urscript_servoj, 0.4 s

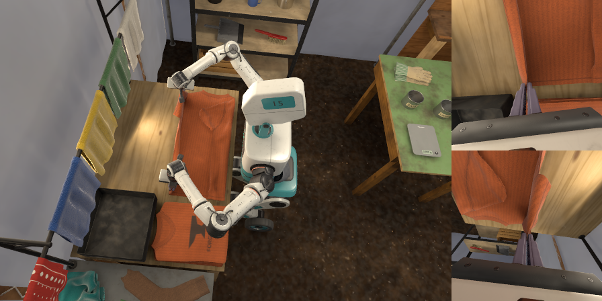R joints 133 26 -118 85 -76 107 -48, 498 -276 989, 8 -50 -86, 100 7 6, 4. L joints 124 51 -115 107 -77 80 -38, 476 249 868, 17 0 -99, -99 -2 -17, 5. Torso joints 199. Base. Camera 239 747 2304, -1 -46 -89, -99 -9 6
servoj([2.3188, 0.4600, -2.0653, 1.4895, -1.3293, 1.8624, -0.8291]) # right
rq_move(246) # right
servoj([2.1673, 0.8887, -2.0086, 1.8658, -1.3411, 1.4011, -0.6568]) # left
rq_move(244) # left
set_torso([0.199])
set_base([0.000, 0.000, 0.0000])

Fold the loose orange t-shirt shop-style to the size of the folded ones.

servoj([2.4441, 0.5104, -2.1268, 1.7068, -1.2085, 1.8535, -0.5718]) # right
rq_move(243) # right
servoj([2.2091, 0.9718, -2.0201, 2.0306, -1.4293, 1.3641, -0.5599]) # left
rq_move(242) # left
